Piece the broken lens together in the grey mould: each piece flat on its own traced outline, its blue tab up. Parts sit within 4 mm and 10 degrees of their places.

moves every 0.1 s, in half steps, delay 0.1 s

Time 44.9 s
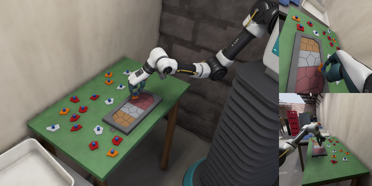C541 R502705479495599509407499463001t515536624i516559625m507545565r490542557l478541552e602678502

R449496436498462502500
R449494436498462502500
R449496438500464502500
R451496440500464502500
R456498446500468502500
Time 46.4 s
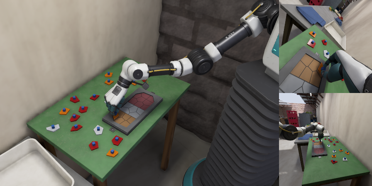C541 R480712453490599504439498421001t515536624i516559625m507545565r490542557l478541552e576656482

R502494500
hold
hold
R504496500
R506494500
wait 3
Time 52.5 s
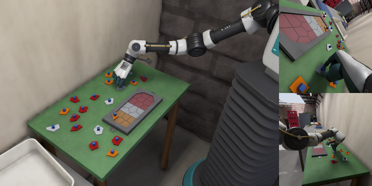C541 R483718514478597510458500409002t515534625i516559626m507543574r490541566l478539559e578655521

R504492498t501507498i501493498m500500497r500500497l501500497
R504480498m500500497r500500497
R504466496502502500500m500500497r500500497l500500498
R509450489502510500500m500500497r500500497l500500498
R514440477500520500500m500500497r500500497l500500498
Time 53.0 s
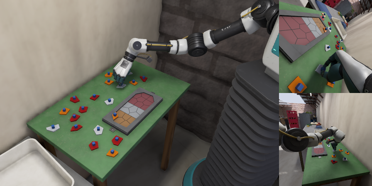C541 R483714514478597511457500410001t515535624i516558626m507544569r490540561l479539555e579656522

R521448468498530500500t500507498r500501498l500501498
R521464462498536500500m500501498
R521482460500538500500
R519492459500540500500t501507498m500501498r499501499l500501499
R519498459500538500500
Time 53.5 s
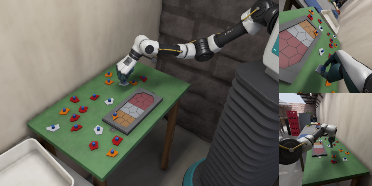C541 R488704505482597516432500426002t515535624i516558626m507545565r490541559l479540553e589664523

R521498460500538502500
R521496462500538502500
R521496462500538500500
R521496462500538500500
R521498462500538500500
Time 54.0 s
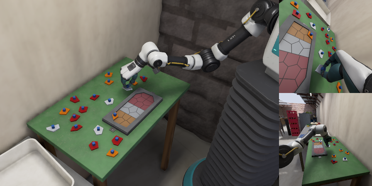C541 R493704496488597521411499454002t515535624i516558626m507545564r490542558l478541552e595673512

R519498461500538500500
R519496461500538500500
R519496461502538500500
R519496461502538500500
R519496461502538502500
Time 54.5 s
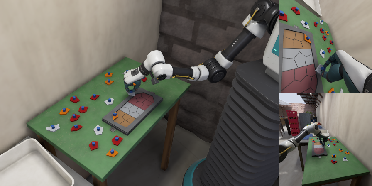C541 R498704486496597524401499488002t515535624i516558626m507545564r490542558l478541552e599676495

R521496464500538502500
R521496464500538500500
R521496462500538500500
R519498461502538500500
R519498461502538500500
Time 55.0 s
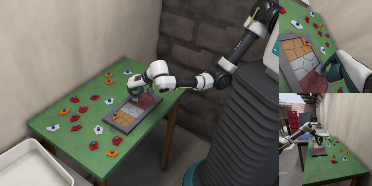C541 R503705476504597524403498523002t515535624i516558626m507545564r490542558l478541552e601675480

R519496463500538500500
R521496464500538500500
R519500467500534500500
R516504471500528500500
R512510481500520500500
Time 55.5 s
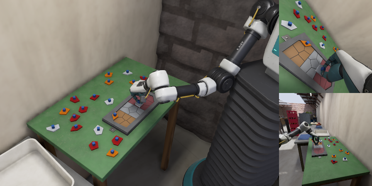C541 R508705467511597521416498554002t515535624i516558626m507545564r490542558l478541552e599671468

R509514489502512500500
R506520495500506500500
R504520496
R502516500
R502510500
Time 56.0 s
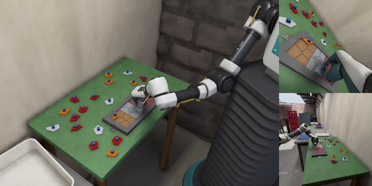C541 R509710465513597520420498560002t515535624i516558626m507545564r490542558l478541552e599669466

hold
hold
R502496498
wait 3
R502500498
R502504498500500502500
R502506500
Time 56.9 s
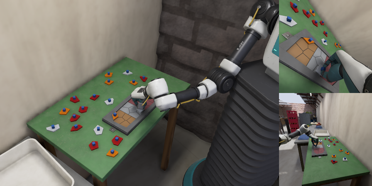C541 R509712465513597520420498560002t515535624i516558626m507545564r490542558l478541552e599669466

R504506500
R504504498
R504502496
R504500496
hold
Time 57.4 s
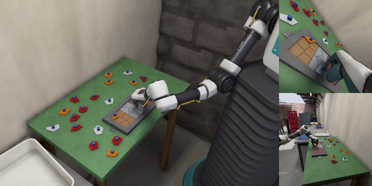C541 R509714465512597520420498560002t515535624i516558626m507545564r490542558l478541552e599670466

hold
hold
R502498498t501504499i501496499
Rt500499500i500499500
Rt500498500i500502500
R502494500t500496500i499504500
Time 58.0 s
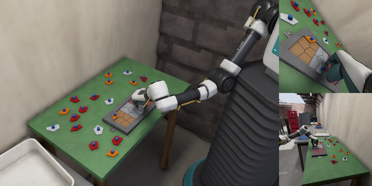C541 R510714464512597520420497560003t515534624i516559626m507545564r490542558l478541552e599670466

R502484500t500494500i499507499m500500502r500500502l500500502
R502472502t500496500m500499505r500499505
R501468510500502502500m499500504r500500504l501498503
R498470526i500501500m499499506r500501503l501498503
R491478555498504502500m500499505r500500502l500500503
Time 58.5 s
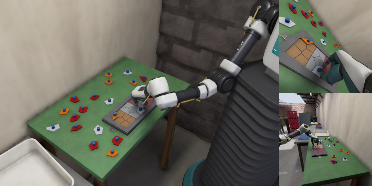C541 R509709466512597520421497561011t515529624i515566625m506544568r490541562l478540555e599670467

R485482581496504502500m500499504r500500502l500500502
R482488597494504501500m500500502l500500502
R479494603494506503500m500500502r500500501
R479496605496506504500r500499501
R479494603496504504500l501500501
